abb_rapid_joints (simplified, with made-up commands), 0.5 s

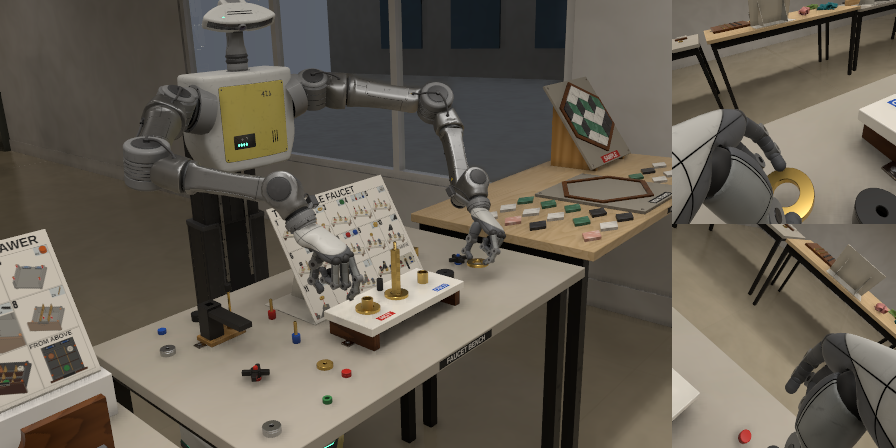R joints 65 51 -70 80 61 -48 36, 811 -263 172, -1 0 -100, 97 25 -1, 38, tips 13 14 127, 16 88 129, 6 47 80, -11 43 71. L joints 61 64 -102 84 11 -3 118, 701 305 53, -1 -43 -90, -100 2 0, 28, tips 15 -20 124, 21 -80 125, 7 -49 68, -11 -46 60. Torso joints 807. Base. Camera 1820 -1029 717, -76 58 -30, 62 78 -6
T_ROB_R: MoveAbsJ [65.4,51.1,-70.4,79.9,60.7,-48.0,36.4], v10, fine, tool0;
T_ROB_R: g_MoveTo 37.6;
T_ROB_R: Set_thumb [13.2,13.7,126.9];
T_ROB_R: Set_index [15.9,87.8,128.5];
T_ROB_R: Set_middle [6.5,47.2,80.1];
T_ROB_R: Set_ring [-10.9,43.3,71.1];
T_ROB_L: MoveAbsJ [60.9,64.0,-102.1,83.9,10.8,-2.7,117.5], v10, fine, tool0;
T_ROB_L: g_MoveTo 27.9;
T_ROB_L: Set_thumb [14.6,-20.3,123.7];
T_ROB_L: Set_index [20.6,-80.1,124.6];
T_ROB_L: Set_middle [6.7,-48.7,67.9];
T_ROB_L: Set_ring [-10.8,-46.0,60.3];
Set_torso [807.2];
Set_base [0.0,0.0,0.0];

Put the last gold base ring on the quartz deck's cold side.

T_ROB_R: MoveAbsJ [65.5,51.2,-70.6,79.9,60.8,-47.9,36.5], v10, fine, tool0;
T_ROB_R: Set_thumb [13.1,13.4,127.3];
T_ROB_R: Set_index [16.1,88.3,128.1];
T_ROB_R: Set_middle [6.5,47.2,79.7];
T_ROB_R: Set_ring [-10.9,43.2,71.2];
T_ROB_L: MoveAbsJ [77.8,61.2,-115.2,91.8,7.6,-6.1,129.4], v300, fine, tool0;
T_ROB_L: g_MoveTo 12.7;
T_ROB_L: Set_thumb [17.6,-49.3,113.8];
T_ROB_L: Set_index [22.4,-50.6,110.2];
T_ROB_L: Set_middle [6.7,-48.6,68.2];
T_ROB_L: Set_ring [-10.7,-45.4,60.7];
